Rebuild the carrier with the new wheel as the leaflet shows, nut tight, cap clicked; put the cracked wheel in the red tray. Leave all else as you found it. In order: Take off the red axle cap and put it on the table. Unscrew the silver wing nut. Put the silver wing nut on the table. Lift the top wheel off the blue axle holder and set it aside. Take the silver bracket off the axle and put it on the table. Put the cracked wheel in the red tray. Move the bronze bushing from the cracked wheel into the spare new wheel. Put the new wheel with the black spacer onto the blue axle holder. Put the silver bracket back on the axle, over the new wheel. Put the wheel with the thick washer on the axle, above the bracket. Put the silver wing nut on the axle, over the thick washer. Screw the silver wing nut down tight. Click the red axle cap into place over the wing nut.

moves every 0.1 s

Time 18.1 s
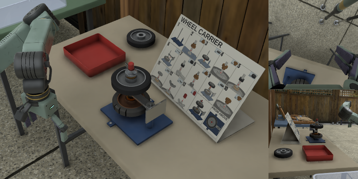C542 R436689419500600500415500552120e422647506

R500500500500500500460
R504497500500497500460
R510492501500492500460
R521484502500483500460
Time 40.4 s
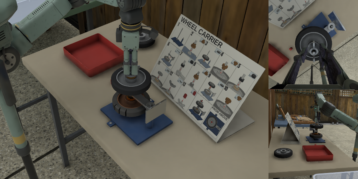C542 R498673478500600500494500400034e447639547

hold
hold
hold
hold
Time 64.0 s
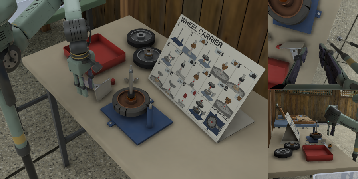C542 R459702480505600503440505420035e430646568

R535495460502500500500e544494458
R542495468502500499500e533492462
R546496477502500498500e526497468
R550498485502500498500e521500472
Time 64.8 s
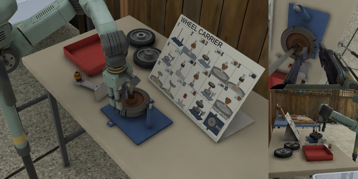C542 R489700465505599509441510420035e452644543

hold
R500500501
hold
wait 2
R500501500
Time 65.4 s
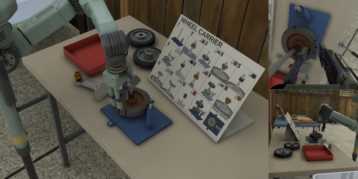C542 R489700465506599508441510420035e452644544

hold
hold
hold
R500504500
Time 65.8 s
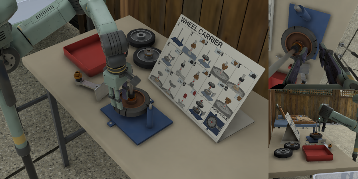C542 R489701465506599508441510420035e452644544

R500509500
R500515500
R500518500
R500516500
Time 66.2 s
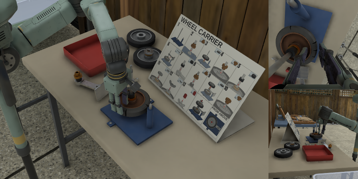C542 R489707465506599509441510420035e453646544

R500511500
R500506500
hold
hold
R500499500500500500465
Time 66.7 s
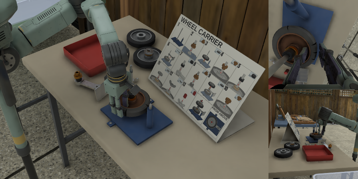C542 R489710465506599508441510420035e453648544

hold
hold
hold
hold
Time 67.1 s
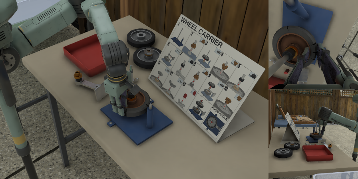C542 R489709465506599508440510420022e453648544

hold
hold
hold
hold
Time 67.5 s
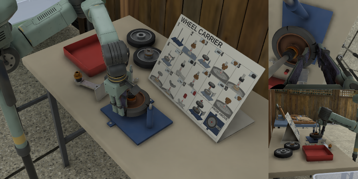C542 R489710465506600508440510420022e453648544

hold
R500494501
R500487501
R500475500
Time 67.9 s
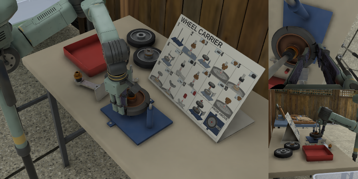C542 R489707465505600507440509420022e453647545

R500464500
R500457500
R499456500
R500456500
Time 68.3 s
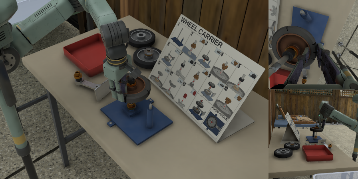C542 R489690465505600508441509420022e450640543

R500457500
R500456500
R499455500501500499500
R499456500
